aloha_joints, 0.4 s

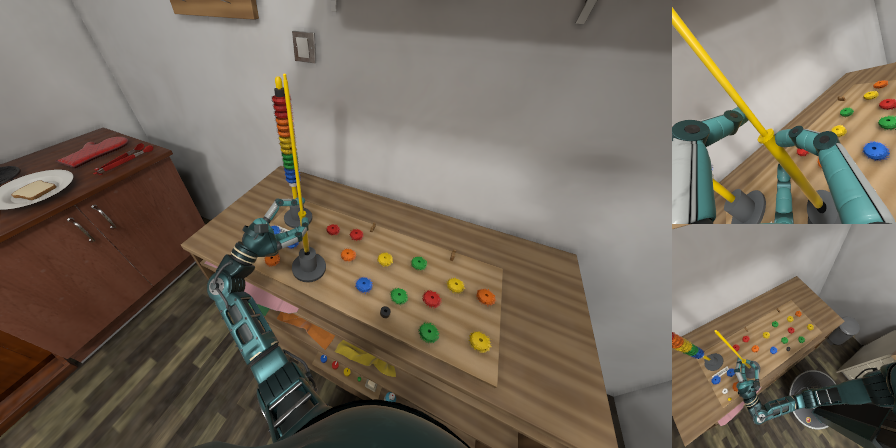R joints -62 26 82 -120 -67 -133, 499 287 236, 82 -57 1, -27 -41 -87, 57, tips 0 -52 152, -2 -1 144, -49 28 152. Torso joints 564. Base. Head 23 45. Camera 105 33 682, 65 28 -70, 40 -92 0
[-1.077, 0.454, 1.426, -2.103, -1.166, -2.320, 0.39, 0.000, -0.052, 0.152, -0.002, -0.001, 0.144, -0.049, 0.028, 0.152, 0.564, 0.000, 0.000, 0.000, 0.408, 0.780]

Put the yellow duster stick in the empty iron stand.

[-1.075, 0.453, 1.357, -2.134, -1.207, -2.248, 0.37, 0.000, -0.047, 0.152, -0.011, -0.006, 0.138, -0.041, 0.024, 0.152, 0.564, 0.000, 0.000, 0.000, 0.408, 0.780]
